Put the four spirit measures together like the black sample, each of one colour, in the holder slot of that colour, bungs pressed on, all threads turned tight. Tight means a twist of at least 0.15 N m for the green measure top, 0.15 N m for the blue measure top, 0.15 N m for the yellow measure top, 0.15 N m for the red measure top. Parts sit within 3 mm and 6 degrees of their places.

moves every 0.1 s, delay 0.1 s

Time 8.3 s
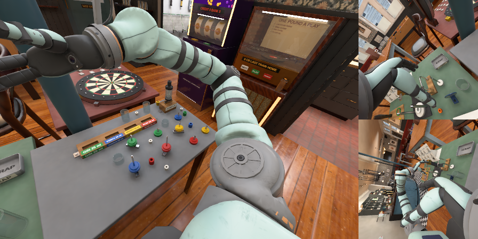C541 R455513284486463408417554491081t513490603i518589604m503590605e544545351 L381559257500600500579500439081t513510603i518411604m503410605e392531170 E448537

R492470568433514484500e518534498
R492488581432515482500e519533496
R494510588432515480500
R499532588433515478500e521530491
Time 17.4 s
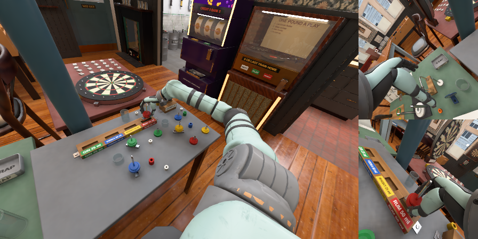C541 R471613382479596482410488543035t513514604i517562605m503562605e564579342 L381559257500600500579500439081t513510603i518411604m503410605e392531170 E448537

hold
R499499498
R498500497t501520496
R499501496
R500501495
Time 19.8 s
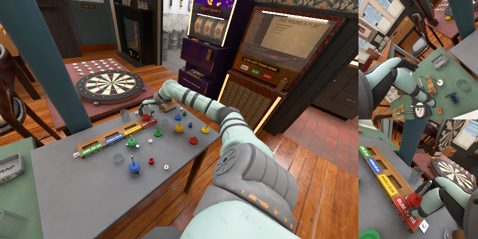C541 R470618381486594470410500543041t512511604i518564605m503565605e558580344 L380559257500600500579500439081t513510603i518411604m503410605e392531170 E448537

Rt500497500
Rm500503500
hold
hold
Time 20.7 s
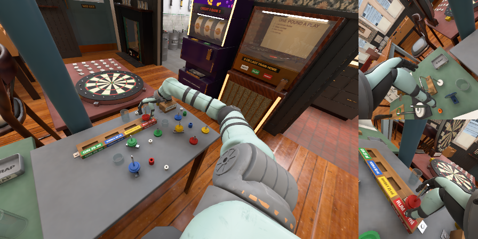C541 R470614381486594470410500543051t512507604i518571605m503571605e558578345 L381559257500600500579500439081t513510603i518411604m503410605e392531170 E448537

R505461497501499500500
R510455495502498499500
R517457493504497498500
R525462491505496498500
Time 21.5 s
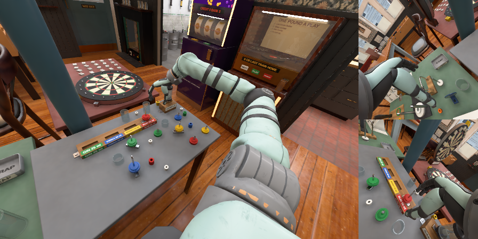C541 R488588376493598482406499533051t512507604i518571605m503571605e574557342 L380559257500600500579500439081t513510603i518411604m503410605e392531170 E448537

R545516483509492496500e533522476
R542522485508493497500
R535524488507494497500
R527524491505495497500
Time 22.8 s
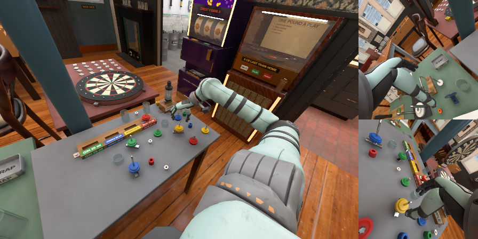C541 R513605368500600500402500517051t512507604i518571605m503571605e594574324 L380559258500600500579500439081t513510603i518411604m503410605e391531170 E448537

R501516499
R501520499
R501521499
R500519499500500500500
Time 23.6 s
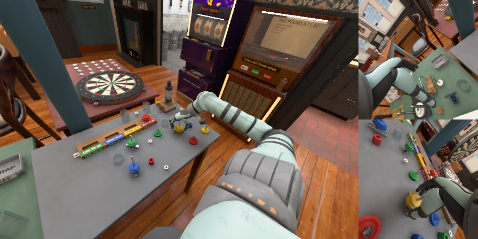C541 R514620368500600500402500517051t512507604i518571605m503571605e593582321 L380559258500600500579500439081t513510603i518411604m503410605e391531170 E448537

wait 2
Rt500503500i500498500m500498500
Rt500505500i500495500m500495500
Rt500505500
Rt500505500i500495500m500495500
Rt500504500i500495500m500495500
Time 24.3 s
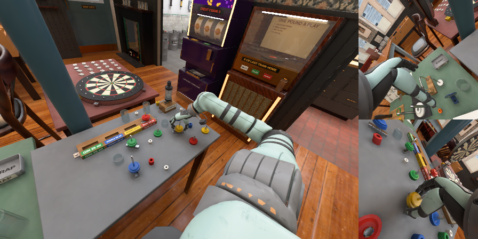C541 R514620368500600500402500518044t512511605i518567605m503567605e593582321 L380559258500600500579500439081t513510603i518411604m503410605e391531170 E448537

Rt500504500i500495500m500495500
Rt500499500i500498500m500495500
Rt501506500i500497500m500499500
Rt501514498i500493499m501498499
R500499499t502522496i500489498m501496499
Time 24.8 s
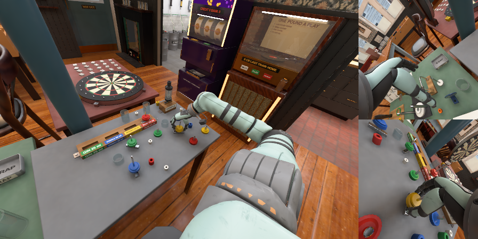C541 R514620368500600500402500518038t513513605i518563605m503563605e594582321 L380559258500600500579500439081t513510603i518411604m503410605e391531170 E448537

Rt501520496
Rt501520495i499486497m500492498
hold
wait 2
R501495499
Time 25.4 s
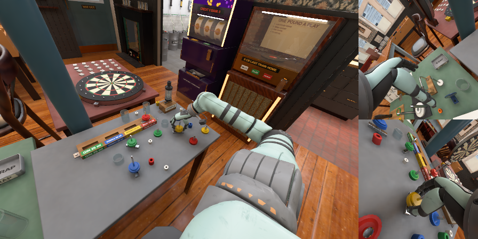C541 R514621368500600500402500518035t512515604i518563605m503563605e593582321 L380559258500600500579500439081t513510603i518411604m503410605e391531170 E448537

R500489499
R495482499500499500500
R489477498499497500500e493489513
R477476498498493500500
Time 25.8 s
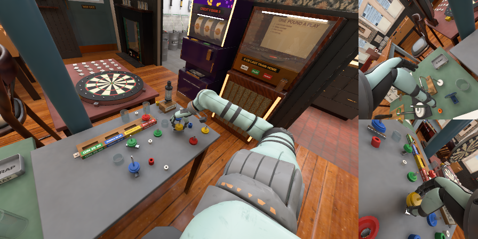C541 R513617368500600500401500517035t512515604i518563605m503563605e593580322 L380559258500600500579500439081t513510603i518411604m503410605e391531170 E448537

R466478498498490500500
R458482498497488500500
R454487498497487501500
R452491498497487501500e455503527
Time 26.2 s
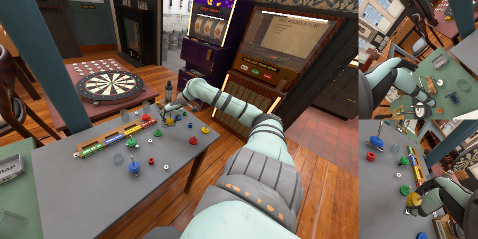C541 R499608367501600496400501503035t512515604i518563605m503563605e583573334 L380559258500600500579500439081t513510603i518411604m503410605e391531170 E448537

R452494497497486501500e450510524
R451497497497486500500e446512520
R451500497497486500500
R452503497498487500500
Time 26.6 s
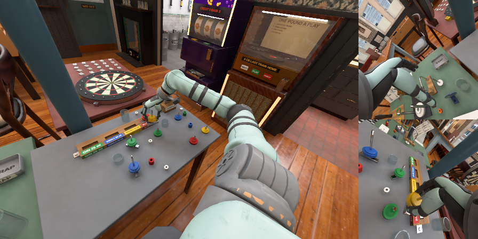C541 R478606367503600491402501482035t512515604i518563605m503563605e562575344 L380559258500600500579500439081t513510603i518411604m503410605e392531170 E448537

R455506496498487500500
R462508496498489500500
R471509497499492500500
R481510497500495500500
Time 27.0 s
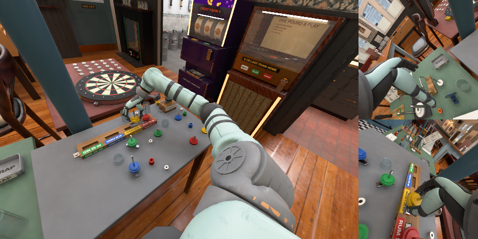C541 R459609366506599487407501463035t512515604i518563605m503563605e539579347 L381559257500600500579500439081t513510603i518411604m503410605e392531170 E448537

R490509497500497501500
R497505498
R500501499
hold
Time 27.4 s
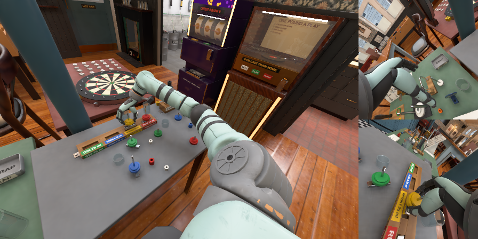C541 R453613366507599487409500458035t512515604i518563605m503563605e532581347 L381559257500600500579500439081t513510603i518411604m503410605e392531170 E448537

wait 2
R500499499
R500499500
R501500502
R501501503
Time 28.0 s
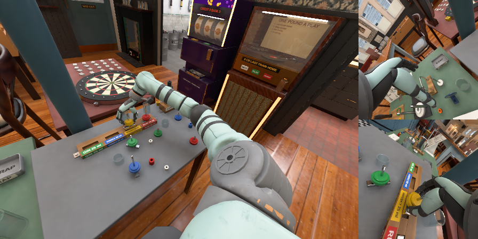C541 R453614366506599487409500458035t512515604i518563605m503563605e532581347 L381559257500600500579500439081t513510603i518411604m503410605e392531170 E448537

R501502503
R501502503
R501502500502500501500
R502502497505500502500
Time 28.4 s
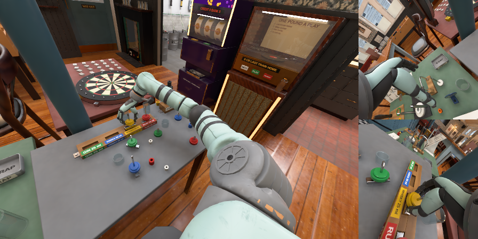C541 R453616368506599487409500458035t512515604i518563605m503563605e531581346 L381559257500600500579500439081t513510603i518411604m503410605e392531170 E448537

R502502495507500503500
R502502495507500504500
R502502495507500504500
R502501496504500503500
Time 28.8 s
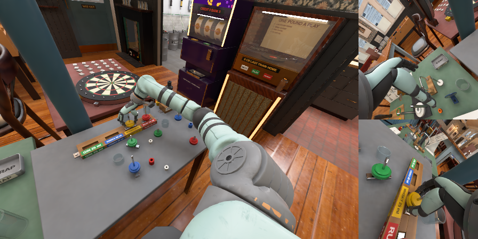C541 R454617367502600496409500458035t512515604i518563605m503563605e536584346 L381559257500600500579500439081t513510603i518411604m503410605e392531170 E448537

R501499498
R500498499500500500500
hold
R501499499t502516497i500489498m500494499
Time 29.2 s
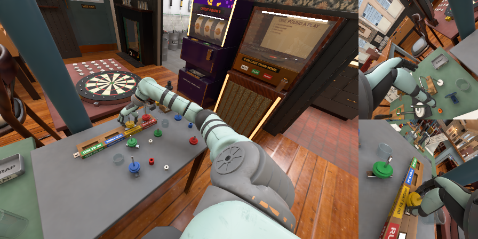C541 R454618366500600500409499459035t512515604i518563605m503563605e538585345 L380559257500600500579500439081t513510603i518411604m503410605e392531170 E448537

Rt501506499i500496499m500498499
Rt500499500i500501500m500501500
Rt500499500m500501500
Rt500498500i500502500m500502500
Rt500498500i500502500m500502500
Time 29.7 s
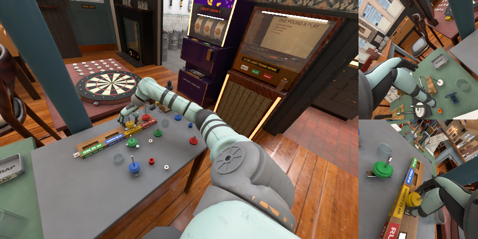C541 R454618366500600500409499459040t513513604i518565605m503565605e538585345 L380559257500600500579500439081t513510603i518411604m503410605e392531170 E448537

Rt500495500i500505500m500505500
Rt500494500i500506500m500506500
Rt500496500
hold
hold
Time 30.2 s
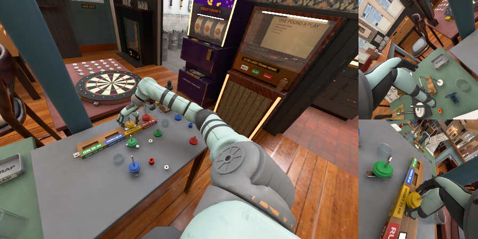C541 R454618366500600499409499459051t512508604i518571605m503571605e538585345 L381559257500600500579500439081t513510603i518411604m503410605e392531170 E448537

hold
R500497499
R500492499
R501488498
R503484493500503500500
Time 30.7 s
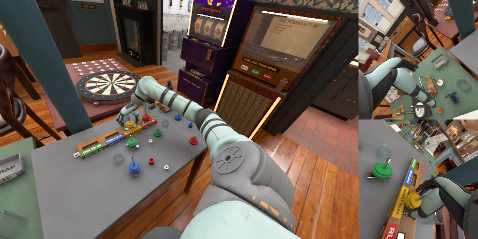C541 R454616366500600500409499458051t512508604i518571605m503571605e538585345 L381559257500600500579500439081t513510603i518411604m503410605e392531170 E448537

R505482486500507500500
R508482478500511500500
R510483472500513500500
R511485468500515500500
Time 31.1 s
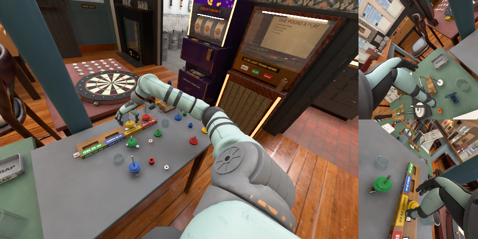C541 R456609359500600500404500471051t512508604i518571605m503571605e544582346 L381559257500600500579500439081t513510603i518411604m503410605e392531170 E448537

R512487466500516500500e521494499
R510490470500514500500
R508494475499511500500
R507498481499508500500
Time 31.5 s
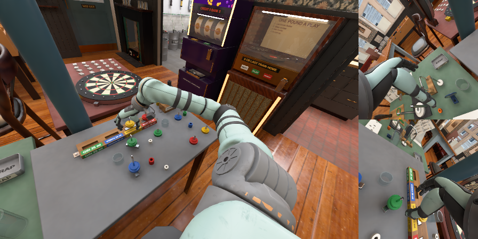C541 R461604346500600501400500493051t512508604i518571605m503571605e554578346 L381559257500600500579500439081t513510603i518411604m503410605e392531170 E448537

R505500487499506500500
R503501493
R501500497500501500500
hold
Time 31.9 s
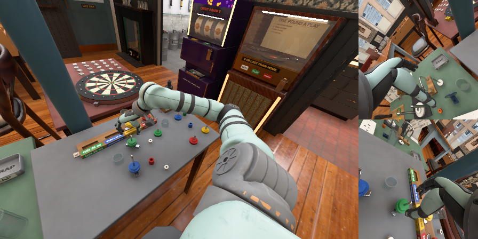C541 R462605341500600500400500500051t512508604i518571605m503571605e557577346 L381559257500600500579500439081t513510603i518411604m503410605e392531170 E448537

hold
R501507500
R501516500500499499500
R501523500
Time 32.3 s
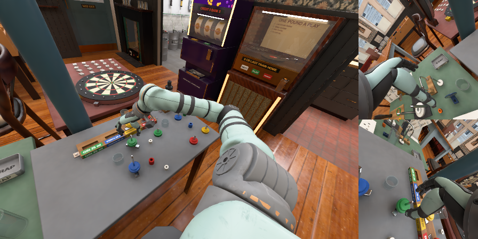C541 R462608341500600500400500500051t512508604i518571605m503571605e557578345 L381559257500600500579500439081t513510603i518411604m503410605e392531170 E448537

R501527499
R501523499
R501516499
R501508499
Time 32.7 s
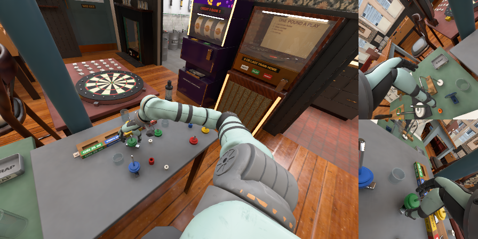C541 R462618341501600500400501500051t512508604i518571605m503571605e558584343 L381559257500600500579500439081t513510603i518411604m503410605e392531170 E448537

hold
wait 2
Rt500506500i500495500m501495500
hold
Rt500506500i500495500m500495500
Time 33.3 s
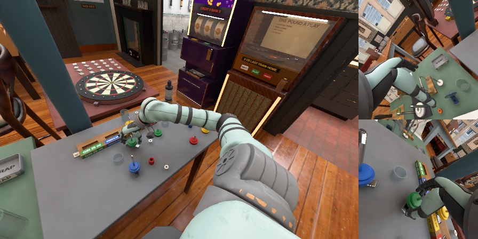C541 R462620341501600500400501500050t513508604i518571605m503570605e558585342 L381559257500600500579500439081t513510603i518411604m503410605e392531170 E448537

Rt500505500i500495500m500495500
Rt500504500i500495500m500495500
Rt500504500i500495500m500495500
Rt500503500i500498500m500499500
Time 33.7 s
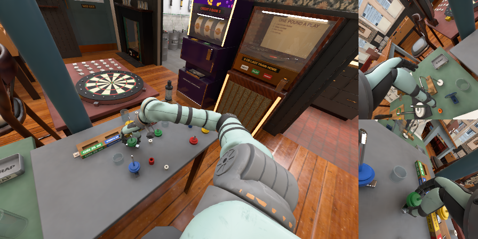C541 R462620341501600500400501500038t513514605i518564606m503564605e558585342 L381559257500600500579500439081t513510603i518411604m503410605e392531170 E448537

Rt501511498i500494499m500498499
Rt501518496i499490498m500496498
Rt502520495i499489497m500495498
Rt501520495i499487497m500492498
R500499499t501519496
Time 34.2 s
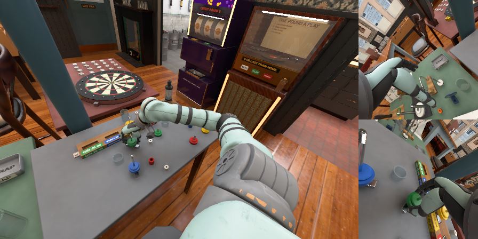C541 R462620341501600500400501500035t513516604i518564605m503564605e558585342 L381559257500600500579500439081t513510603i518411604m503410605e392531170 E448537

Ri500486497
R501499499
R501496499
R500490499e498499501
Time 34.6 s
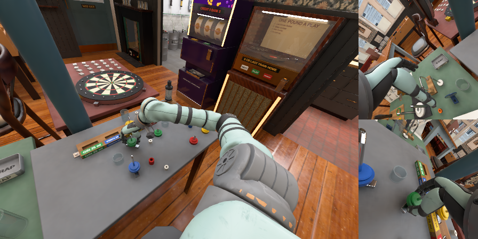C541 R462620341501600500400501500035t513516604i518563605m503563605e558586342 L381559257500600500579500439081t513510603i518411604m503410605e392531170 E448537

R496485499500497500500
R489483498501493501500
R482485496502489501500
R476487495503486501500
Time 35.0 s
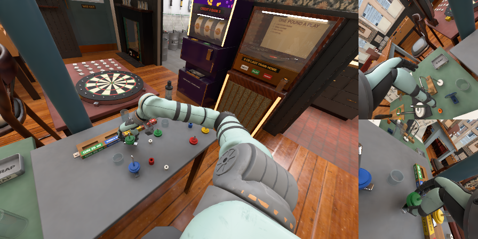C541 R460615341500600501400500495035t513515604i518563605m503563605e555584343 L380559258500600500579500439081t513510603i518411604m503410605e392531170 E448537

R473490495503484501500
R472493495503482501500
R472494495503482502500
R472495495502482502500
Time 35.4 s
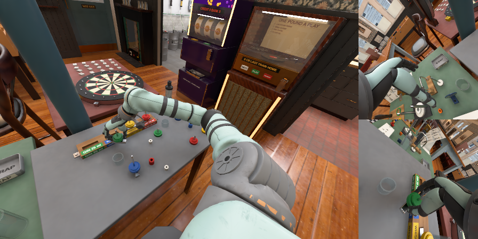C541 R448612339499600505405500470035t512516604i519562605m503563605e541584345 L380559257500600500579500439081t513510603i518411604m503410605e392531170 E448537

R472497495502482502500
R472498495503482502500
R473498495503483503500
R473499494502483503500
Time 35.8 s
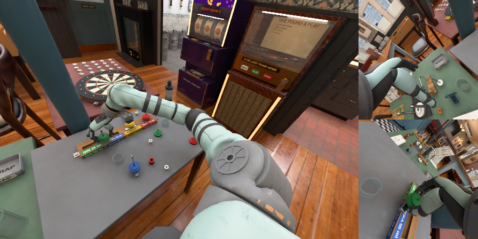C541 R435611338495600507417499445035t512516604i519562605m503563605e526585344 L381559257500600500579500439081t513510603i518411604m503410605e392531170 E448537

R476501495502485502500
R480502496502487502500
R485502497501490502500
R490503498501493502500
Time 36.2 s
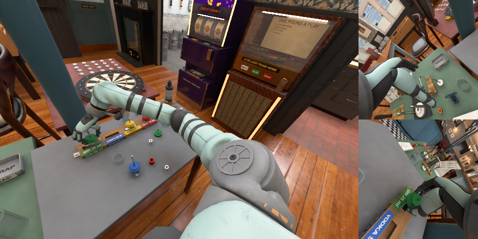C541 R424612336490599508432499427035t512516604i519562605m503563605e512584341 L381559257500600500579500439081t513510603i518411604m503410605e392531170 E448537

R495502499
R499500499501499500500
hold
hold
